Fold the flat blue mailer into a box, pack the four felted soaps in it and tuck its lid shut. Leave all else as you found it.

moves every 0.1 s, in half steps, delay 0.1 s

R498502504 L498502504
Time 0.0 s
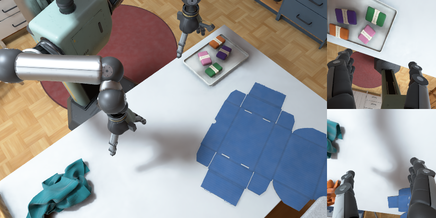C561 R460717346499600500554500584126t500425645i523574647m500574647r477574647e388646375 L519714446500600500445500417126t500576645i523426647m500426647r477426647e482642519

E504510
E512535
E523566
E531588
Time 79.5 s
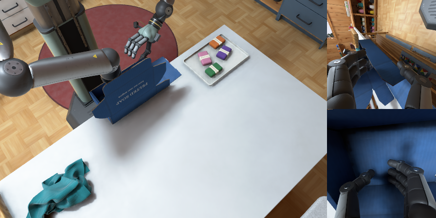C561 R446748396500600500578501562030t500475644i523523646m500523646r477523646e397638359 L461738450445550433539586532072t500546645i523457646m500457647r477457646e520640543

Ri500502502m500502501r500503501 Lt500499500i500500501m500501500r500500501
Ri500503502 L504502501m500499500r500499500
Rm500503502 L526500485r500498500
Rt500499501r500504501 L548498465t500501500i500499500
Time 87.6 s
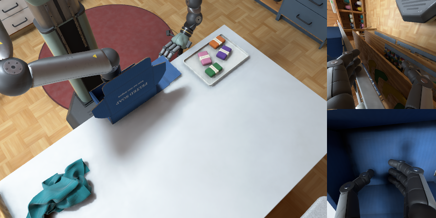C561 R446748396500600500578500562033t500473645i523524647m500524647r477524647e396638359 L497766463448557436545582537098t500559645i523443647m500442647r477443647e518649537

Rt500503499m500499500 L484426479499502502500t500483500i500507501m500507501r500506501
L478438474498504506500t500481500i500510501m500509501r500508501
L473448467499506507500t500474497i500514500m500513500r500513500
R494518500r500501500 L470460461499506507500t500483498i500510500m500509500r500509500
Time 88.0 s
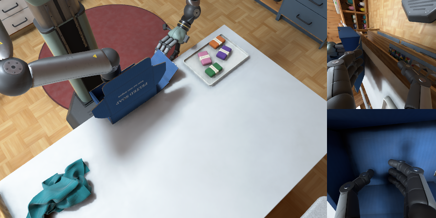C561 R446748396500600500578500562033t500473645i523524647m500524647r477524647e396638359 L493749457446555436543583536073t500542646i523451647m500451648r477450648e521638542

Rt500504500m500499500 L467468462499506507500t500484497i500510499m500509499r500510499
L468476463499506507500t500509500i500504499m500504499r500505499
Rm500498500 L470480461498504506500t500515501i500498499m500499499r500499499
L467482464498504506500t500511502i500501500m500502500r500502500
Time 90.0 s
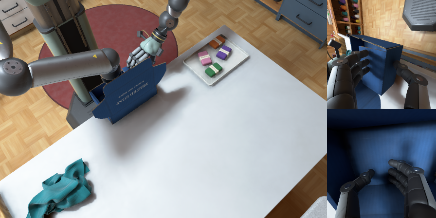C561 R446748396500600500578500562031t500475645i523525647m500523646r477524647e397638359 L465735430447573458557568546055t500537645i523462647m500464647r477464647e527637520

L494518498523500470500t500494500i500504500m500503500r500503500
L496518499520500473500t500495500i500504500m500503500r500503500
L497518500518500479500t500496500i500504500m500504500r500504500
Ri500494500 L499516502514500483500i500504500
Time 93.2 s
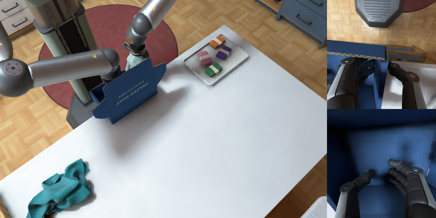C561 R446748396500600501578499562031t500475644i523523647m500524646r477524646e397638359 L466746430494600495578507563020t500516643i523479647m500479647r477479646e522639476

hold
Lt500483492i500514496m500514496r500514496
Lt500483492
Rt500498501m500503500 Lt500483492i500512496m500512496r500512496
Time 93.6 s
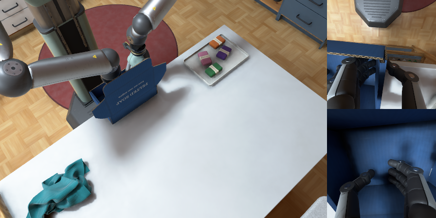C561 R446748396500600501578500562031t500475645i523523646m500523647r477524646e397638359 L466746431494600495578507563014t500514643i523482646m500482646r477482646e522639476

Ri500497500m500503501 Lt500482492i500511497m500511497r500511497
Lt500482491i500510497m500510497r500511497
Rt500498501 Lt500482491i500509497m500509497
Rm500503501 Lt500481490i500510497m500510497r500510497
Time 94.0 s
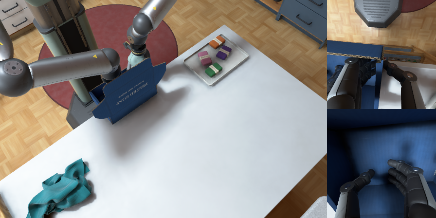C561 R446748396500600500578500563031t500475645i523523646m500524646r477524646e397638359 L467746431495600496578507563004t500510642i523488645m500488645r477488645e522639476

L499500502t500480489r500510496
Ri500498500 L499506502t500479489r500511496
Rt500497502r500500501 L499512502i500510496m500510496
L499518502
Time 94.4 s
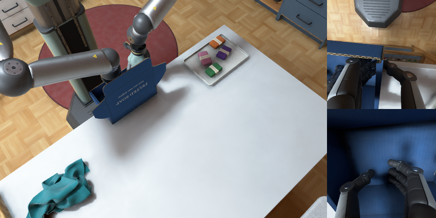C561 R446748396500600500578500563031t500475645i523523646m500524646r477524646e397638359 L467746431495600495578507563003t500510642i523489645m500489645r477489645e522639477

R494510500 L499522502
R494492500i500499500 L499528502i500511496m500511496r500511496
R496474502i500501500r500499500e496480492 L499526502
R499462502t500499500m500499500e498472490 L500512500
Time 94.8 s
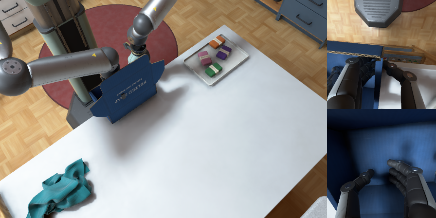C561 R446746396500600500578500562035t500473646i523522646m500526647r477525647e396638359 L466748431494600495578507562003t500509642i523488645m500489645r477489645e522639477

R517462501t500501498i500502500 L515500497
R557476498m500498499 L552500491
R590490495t500502499 L586502488i500512495m500512495r500513494
R603494493 L600504487501498498500e509476508
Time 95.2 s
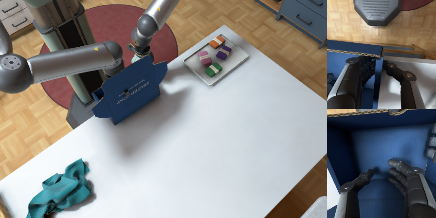C561 R454740394500600500578500562033t500474645i523523646m500525647r477524647e400633360 L473747428494600495578507562003t500509642i523488646m500488646r477488646e523638479

R601492488 L600506487e506478500
R599488484500498500500 L598504483
R592486484 L596502482
R584480484 L594502482498498499500
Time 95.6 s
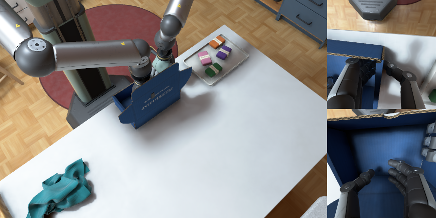C561 R477738390499600500578501563032t500475645i523524646m500524646r477524647e413631370 L494747424494600496577507563003t500509642i523489645m500488646r477488646e526633485

R571476487500500500500 L595502483
R554474488 L594502485
R538472492 L581502487t500482490i500509496m500511495r500513494e488500456
R519472495500500500500 L541502495501500496500t500483491i500508497m500510496r500512495
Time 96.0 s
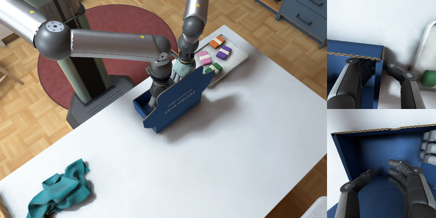C561 R493731386499600500577501563032t500475645i523524646m500524646r477524647e425628383 L517747419494600496577507564003t500509642i523488645m500488646r477488646e527630486

R498472499501500498500 Lt500486494i500506498m500508497r500509496
R470464501504500493500 L498502506501500496500t500490496i500505499m500506498r500508497
R446456499503500487500 L498502506503500497500t500494497i500503499m500504499r500505498
R426450498504500485500 L498502506504500495500t500498499i500501500m500501500r500501500
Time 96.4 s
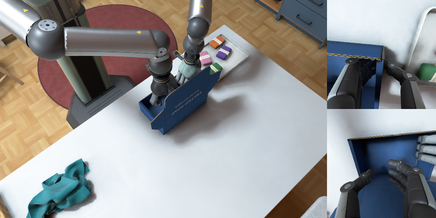C561 R490723385506600502577495564032t500475645i523524646m500524646r477524647e417623372 L518747419496600497577505564005t500510643i523488646m500488646r477488646e527629485

R417446496504500485500 Lt500499500m500501500r500501500
R417450493504500485500 L499502504501500496500t500499500i500500499m500500499r500499500
R424454488503496487500 Lt500498499r500500499
R437460481501486490500 L500504506503500497500t500499499
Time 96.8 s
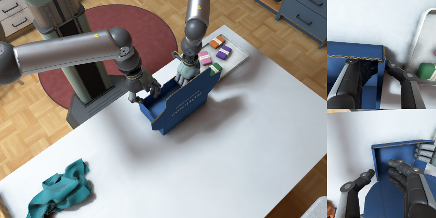C561 R474712383516599505576484564032t500475645i523524646m500524646r477524647e400620358 L518747418499600499577502564007t500512644i523487646m500487646r477487647e527629484

R451468477496474492500 L502494504503500497500t500501499i500498500m500498500r500497500
R455470475494468492500 L503464503t500504499i500495500m500495500r500494500
R458470475492468494500e446478480 L507436498499500502500t500505499i500494500m500494500r500495500
R457470477492468494500 L512430492492500509500t500504499i500497500m500497500r500497500
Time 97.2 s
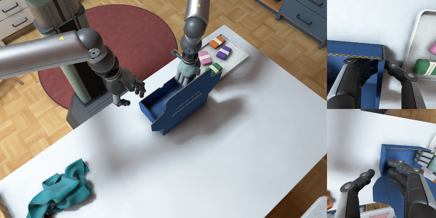C561 R463705377523597506561481577032t500475645i523524646m500524646r477524647e382615349 L518741418500600500577500564011t500513643i523484645m500484646r477483646e527627483

R458472478494468492500 L523440485487500515500t500504501i500498501m500498501r500498500
R461476478494468492500 L533452473483500520500t500504502
R464480478492468494500 L534468469485500521500t500505503i500499501m500499501
R466484479492468494500 L521486481490500512500
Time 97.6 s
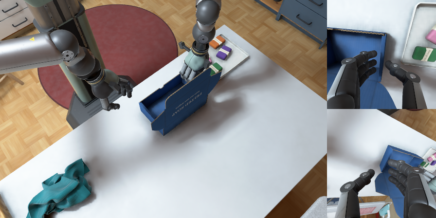C561 R454698370528596507536483592032t500475645i523524646m500524646r477524647e365610345 L524728411486598489576518563020t500518644i523481646m500481647r477481646e529622491

R467488480494470492500 L505498497496500505500t500503501
R467492480494470492500 L499502507
R472494484495472493500
R485498496497484497500
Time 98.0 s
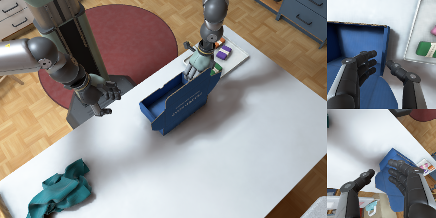C561 R448696366532594509515486598032t500475645i523524646m500524646r477524647e355609345 L525727410484598487575521563023t500521645i523480646m500480647r477481646e529622491

R499500502
hold
hold
L491502492491500511500e489510460
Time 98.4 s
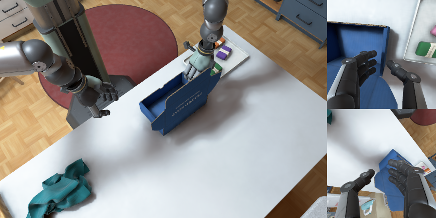C561 R447696365532594510511486598032t500475645i523524646m500524646r477524647e352609345 L525728410484598487575521563023t500521645i523480646m500480647r477481646e529622491

L483502480483500520500
L486502480481500523500
L486502483479500524500
L489502485479500524500
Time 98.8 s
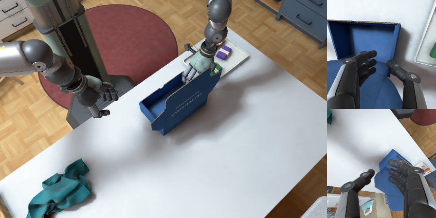C561 R447696365532594510511486598032t500475645i523524646m500524646r477524647e352609345 L522727405468591474570541559023t500521645i523480646m500480647r477480646e530625495

L491504489479500524500
L492504494479502524500
L494504498479502524500t500498500i500501500m500502500r500501500
L497508500481500523500r500500501
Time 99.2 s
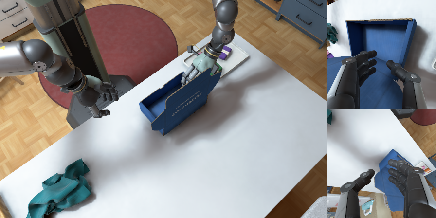C561 R447696365532594509511486598032t500475645i523524646m500524646r477524647e352609345 L520728402454581463562559552023t500521645i523480646m500480647r477480646e529629497

L498516506483500520500t500494498i500503499m500503499r500502500
L498526506490500512500t500499500i500499500m500501500r500499500
L498534506i500501500r500501500
L496532505t500503501m500499500
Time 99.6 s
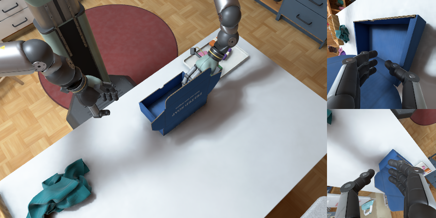C561 R447696365532594509511486598032t500475645i523524646m500524646r477524647e352609345 L520731401445571455555571545014t500514643i523481646m500483647r477481646e528636498

R500502506500500500500 L496534505t500507502
L496534505t500510503
L493534505t500513505
Lt500517506
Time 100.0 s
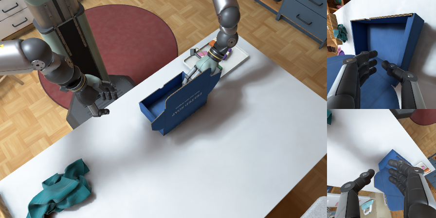C561 R446696365532594509511486598032t500475645i523524646m500524646r477524647e353609345 L521732401447572455556569546009t500509641i523482646m500482646r477482647e528637497

R504502501 L493526505t500519506
L492502504t500522506
L495478503t500523506
L496478505t500520504
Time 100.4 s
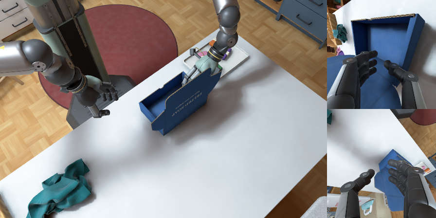C561 R447696364532594510511486598032t500475645i523524646m500524646r477524647e352610345 L520730401446572456556569546023t500523646i523482646m500482646r477482647e528635498

L496486507t500509502
Lt500495499
Lt500490498
L496502505t500489497
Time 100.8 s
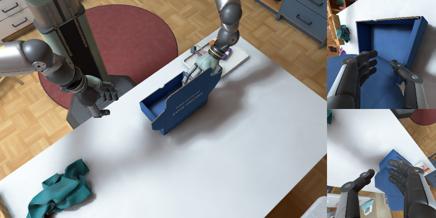C561 R447696365532594509511486598032t500475645i523524646m500524646r477524647e352609345 L520728401445571455555570545027t500527647i523482646m500482646r477482647e529635500

Lt500493498
L502496520503500497500t500499499i500497500m500498500r500498500
L509480552509500489500
L516470574513498485500t500503500i500496500m500496500r500496500e509462505
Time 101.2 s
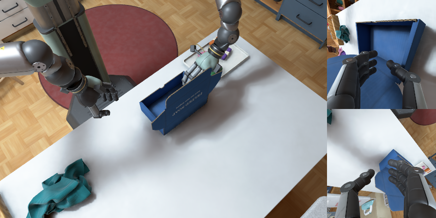C561 R447696364532594510511486598032t500475645i523524646m500524646r477524647e352609345 L521726405448574458557567547023t500522645i523481646m500481646r477481647e529632504

L517472577514498483500t500503500i500496500m500496500r500496500
L520480569515500482500
L525486557515502482500t500504500i500496500m500496500r500496500
L528490550517504480500t500503500
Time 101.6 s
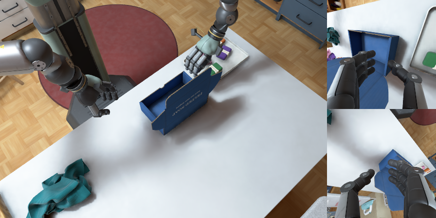C561 R447696365532594509511486598032t500475645i523524646m500524646r477524647e352609345 L526720420460585466565553554030t500525645i523477646m500477646r477477647e530623514

L531494547519506477500t500504500i500496500m500496500r500496500
L531496544520508473500i500498500m500498500r500498500
L531496544520510473500t500504500i500496500m500496500r500496500
L524496543519512474500i500498500m500498500r500498500
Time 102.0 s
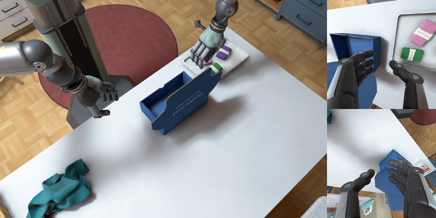C561 R447696365532594510511486598032t500475645i523524646m500524646r477524647e352609345 L533719429475595480577532556037t500528645i523473646m500473646r477473647e531618514

L516492543518514476500t500505500i500495500m500495500r500495500
L508490543515518476500t500502500i500498500m500498500r500498500
L500486547512524479500t500505500i500495500m500495500r500495500
L496496554511524483500t500502500i500498500m500498500r500498500e503486469
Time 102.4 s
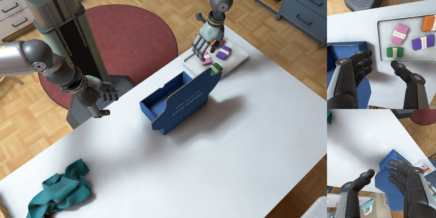C561 R447696365532594510511486598032t500475645i523524646m500524646r477524647e352609345 L536717437489599492586513549044t500532645i523470646m500470647r477470647e531615514

L499516560509522486500t500505500i500495500m500495500r500495500e502496473
L507544563507520488500t500502500i500498500m500498500r500498500e504512477
Re516500500 L510572566505518491500t500505500i500495500m500495500r500495500e501528474
L509566552504514495500r500497500e504526467
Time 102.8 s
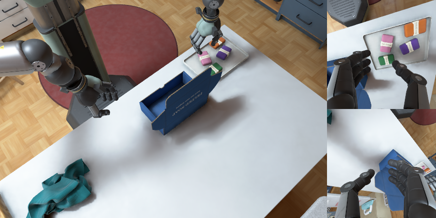C561 R447696365532594510511486598032t500475645i523524646m500524646r477524647e352609345 L537725450499600499594501533052t500535645i523466646m500466646r477466647e530615520

L505534528i500497500m500497500
L501510508
hold
hold
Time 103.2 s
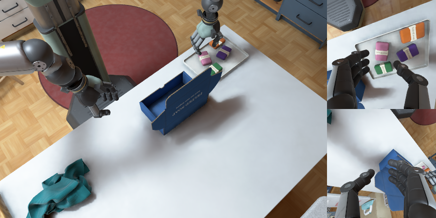C561 R447696365532594509511486598032t500475645i523524646m500524646r477524647e352609345 L538729453500600500595500530057t500538645i523463646m500463646r477464647e530616521

hold
hold
L501500508
L501500508
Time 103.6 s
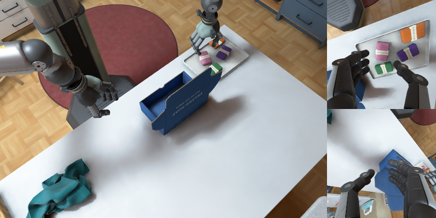C561 R447696365532594510511486598032t500475645i523524646m500524646r477524647e352609345 L537729453500600500595500530057t500538645i523463646m500463646r477464647e530616521

hold
hold
L505542507
L508582506
L505582507500502500500
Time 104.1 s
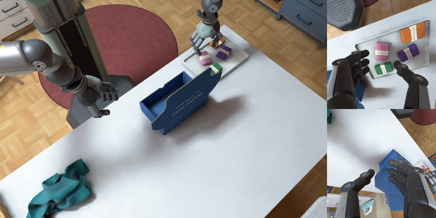C561 R447696365532594510511486598032t500475645i523524646m500524646r477524647e352609345 L538732454500600500595500530057t500538645i523463646m500463646r477464647e530618520

L502562504
L500542503
L500526506
L500512506
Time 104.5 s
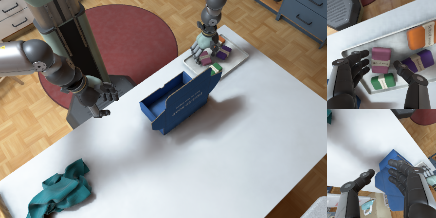C561 R447696365532594510511486598032t500475645i523524646m500524646r477524647e352609345 L539746454500600501596500529057t500538645i523463646m500463646r477464647e530624515

L500506506
hold
Lt500498500i500502500m500502500r500502500
Lt500495500i500505500m500505500r500505500
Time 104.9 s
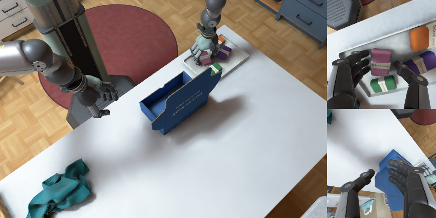C561 R447696365532594510511486598032t500475645i523524646m500524646r477524647e352609345 L538748454500600500596500529057t500538645i523463646m500463646r477464647e530625514

hold
Lt500495500i500505500m500505500r500505500
Lt500495500i500505500m500505500r500505500
Lt500495500i500505500m500505500r500505500
